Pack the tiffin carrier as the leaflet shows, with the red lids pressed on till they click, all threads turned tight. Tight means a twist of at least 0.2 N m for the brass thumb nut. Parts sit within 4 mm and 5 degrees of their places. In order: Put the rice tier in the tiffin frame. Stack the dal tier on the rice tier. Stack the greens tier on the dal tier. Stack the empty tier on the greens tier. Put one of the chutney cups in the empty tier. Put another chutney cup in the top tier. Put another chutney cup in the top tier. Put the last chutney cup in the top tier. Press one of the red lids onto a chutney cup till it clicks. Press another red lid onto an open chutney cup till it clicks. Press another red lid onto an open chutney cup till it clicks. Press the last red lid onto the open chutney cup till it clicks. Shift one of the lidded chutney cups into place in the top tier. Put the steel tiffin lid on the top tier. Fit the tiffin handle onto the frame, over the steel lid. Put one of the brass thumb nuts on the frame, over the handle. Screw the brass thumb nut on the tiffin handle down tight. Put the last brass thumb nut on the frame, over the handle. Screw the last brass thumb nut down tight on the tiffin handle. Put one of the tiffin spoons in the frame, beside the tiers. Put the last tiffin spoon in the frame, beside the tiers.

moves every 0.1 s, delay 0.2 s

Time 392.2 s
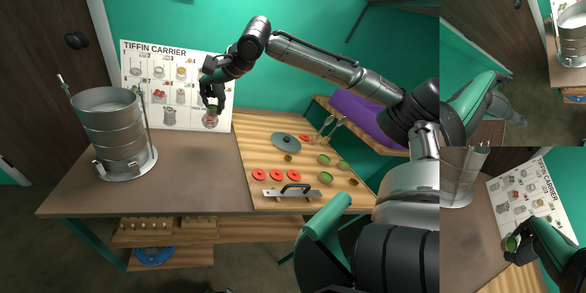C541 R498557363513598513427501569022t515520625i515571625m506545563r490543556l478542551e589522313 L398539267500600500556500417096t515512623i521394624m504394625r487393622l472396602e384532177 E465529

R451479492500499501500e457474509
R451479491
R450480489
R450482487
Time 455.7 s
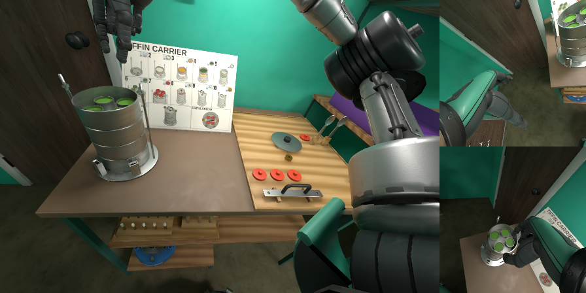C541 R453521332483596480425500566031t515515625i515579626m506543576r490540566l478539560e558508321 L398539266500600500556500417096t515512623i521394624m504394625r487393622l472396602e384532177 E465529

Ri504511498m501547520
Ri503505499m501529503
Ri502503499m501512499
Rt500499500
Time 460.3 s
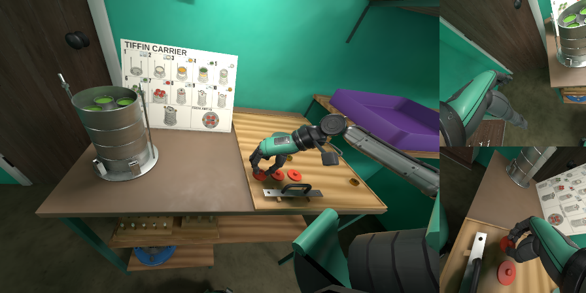C541 R545592332500600500403500526016t515531624i523562625m506562625r490540566l479539560e619548262 L398539266500600500556500417096t515512623i521394624m504394625r487393622l472396602e384532177 E465529

R500500499
Ri500496500m500496500
R500501500t500505500i500495500m500496500
Rt499500500m500501500
R500500500i500495500m500501500
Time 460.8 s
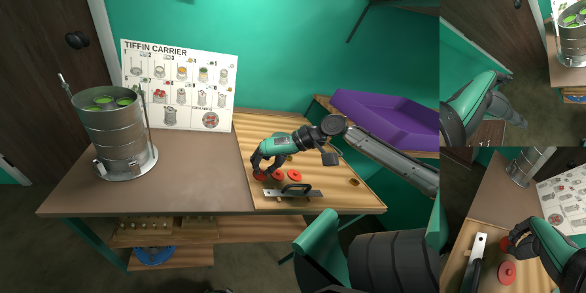C541 R545592332500600500403500526007t515536625i523558625m506559625r490540566l479539560e619548262 L398539266500600500556500417096t515512623i521394624m504394625r487393622l472396602e384532177 E465529

Rt500507498i499498499m500497499l500500499
Rt502514495i499497498m500494498r500500497l500500497
Rt502512496i499499498m500495498l501500497
Rt502511496i499496498m500495498r500500497
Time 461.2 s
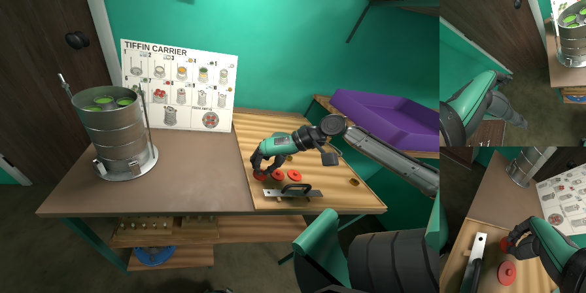C541 R545592332500600500403500526005t514537625i524556626m506558625r490540566l479539559e619548262 L398539266500600500556500417096t515512623i521394624m504394625r487393622l472396602e384532177 E465529

Rt502511496i499494498m499494497r500500497l501501497
Rr500500497
R500496501
R500489504t501511496r500500497l500500498
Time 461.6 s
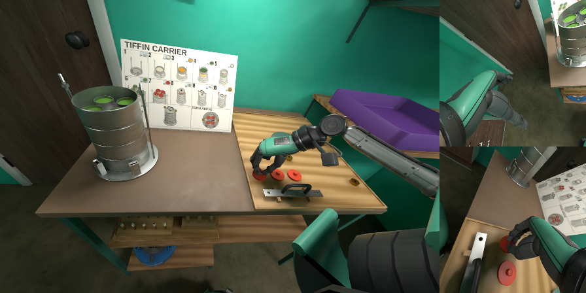C541 R545592332500600500403500526004t515539624i524557625m506558625r490540562l479540556e619548262 L398539266500600500556500417096t515512623i521394624m504394625r487393622l472396602e384532177 E465529

R496483511l500500498
R488479521500501500500m500494498r500501497
R478476526500502500500l500501498e493493537
R469473525500502500500
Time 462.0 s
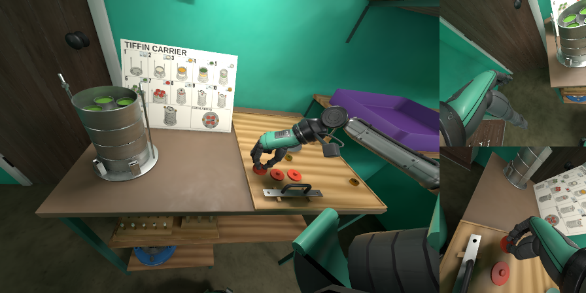C541 R543585337500600500404500527003t516539624i524556625m506558625r490540558l479540553e618547269 L398539266500600500556500417096t515512623i521394624m504394625r487393622l472396602e384532177 E465529

R464471521500502500500
R461470517500502500500t500512496i498494498m500493497r499501499l500501499
R459471514501503500500t501513495i498493497m500492496
R458471512501503500500
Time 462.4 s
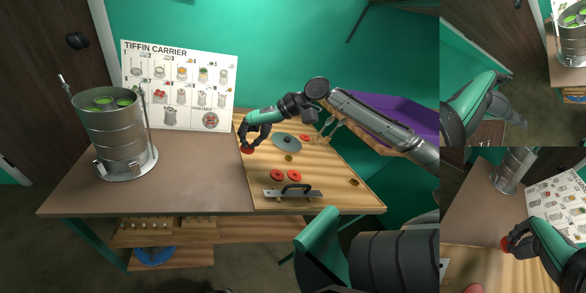C541 R528573346500600499404500530003t516539624i524556625m506558625r490541557l478541551e612541287 L398539267500600500556500417096t515512623i521394624m504394625r487393622l472396602e384532177 E465529

R457471511t501515495i499492497r500502499
R457472510500502500500
R457473509500503500500
R457472507
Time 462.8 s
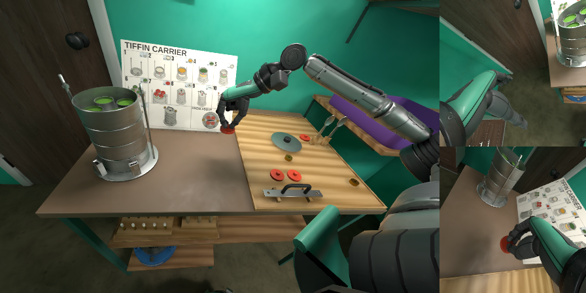C541 R512562351500600499405501532003t516539624i524556625m506558625r490542556l478542551e605535299 L398539267500600500556500417096t515512623i521394624m504394625r487393622l472396602e384532177 E465529

R456473506501502501500e467479525
R455473505501503501500e465477521
R455473503e464477519
R455475502500502500500e461479517
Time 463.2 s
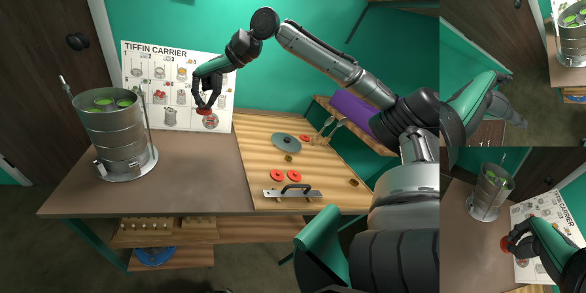C540 R492551354500600499407500536002t516539624i524556625m506558625r490543556l478542551e591528312 L398539267500600500556500417096t515512623i521394624m504394625r487393622l472396602e384532177 E465529

R454474502500503500500e460477513
R455475500501503500500
R455476497501502500500
R454476495501502501500
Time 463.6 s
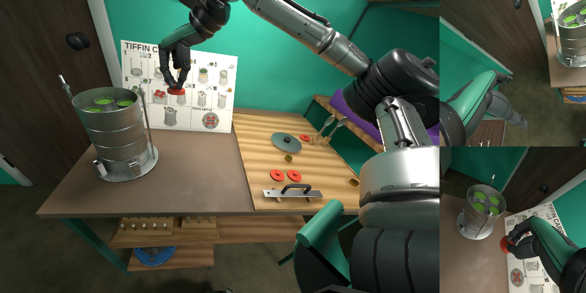C541 R470538355501600499408501540002t516539624i524556625m506558625r490543556l478542551e569515321 L398539267500600500556500417096t515512623i521394624m504394625r487393622l472396602e384532177 E465529

R455479491501502501500
R457483485500502500500
R466490482500502500500e472487496
R479499481e488491496
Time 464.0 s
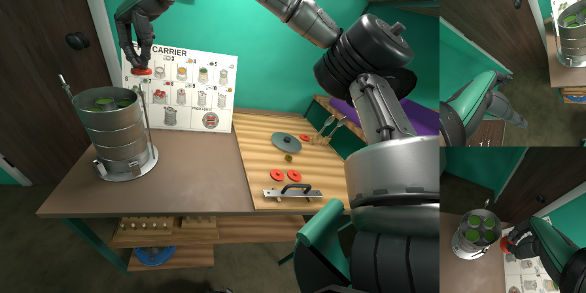C541 R451529351501600499409501542002t516539624i524556625m506558625r490543556l478542551e550508322 L398539267500600500556500417096t515512623i521394624m504394625r487393622l472396602e384532177 E465529

R491505486501501501500
R498505493
hold
R501502500
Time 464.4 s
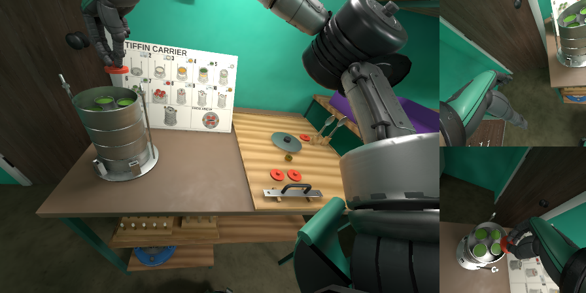C541 R445530345500600500410500544002t516539624i524556625m506558625r490543556l478542551e547505321 L398539266500600500556500417096t515512623i521394624m504394625r487393622l472396602e384532177 E465529

hold
R500500500
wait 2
R498505500500500496500
R496512501500500492500
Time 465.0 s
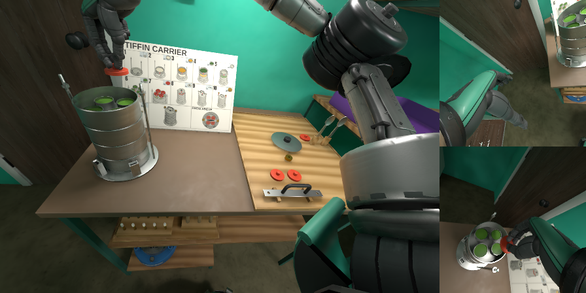C541 R445530345500600500410500544002t516539624i524556625m506558625r490543556l478542551e547506321 L398539267500600500556500417096t515512623i521394624m504394625r487393622l472396602e384532177 E465529

R495517500500500489500
R496520500500500488500t500514495m500491496
R497523500500500490500
R499524500500500494500
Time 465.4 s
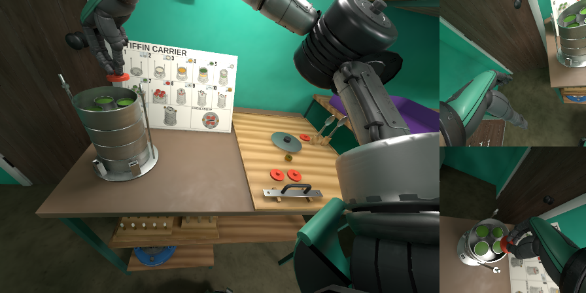C541 R444535345510600500411509544002t516539624i524556625m506558625r490543556l478542551e542505321 L398539266500600500556500417096t515512623i521394624m504394625r487393622l472396602e384532177 E465529

R500520500
R501515500
R501509500
R500505499
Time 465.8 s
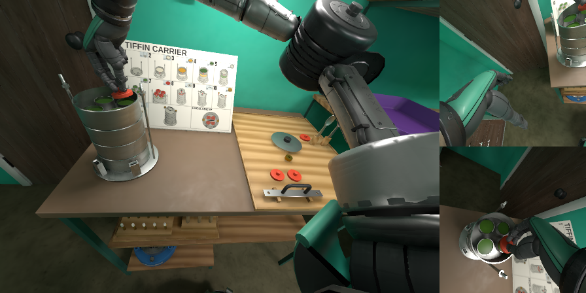C541 R443545346520598500412518544003t515539624i524556625m507558625r490543556l478542551e538508321 L398539266500600500556500417096t515512623i521394624m504394625r487393622l472396602e384532177 E465529

R501502499e502497499
R502501500
R503500500500500501500
R503500499500500502500
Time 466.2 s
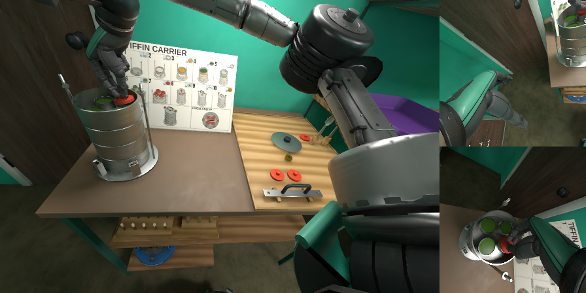C541 R444548345520598500412518544003t515539624i524556625m507558625r490543556l478542551e538508321 L398539267500600500556500417096t515512623i521394624m504394625r487393622l472396602e384532177 E465529

R503500499501500505500
R504501499502500508500
R505502499502500510500
R504502499502500511500
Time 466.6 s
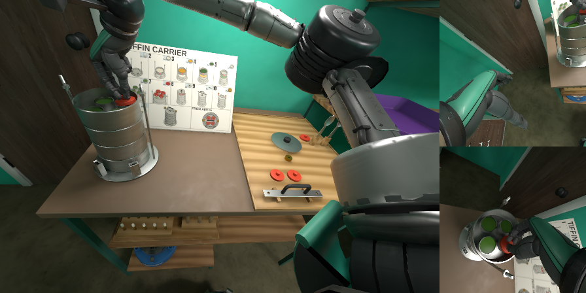C541 R445548345516599500411514544003t515539624i524556625m507558625r490543556l478542551e542509322 L398539267500600500556500417096t515512623i521394624m504394625r487393622l472396602e384532177 E465529

R502502498501500509500
R501502498501500506500
hold
R500501499
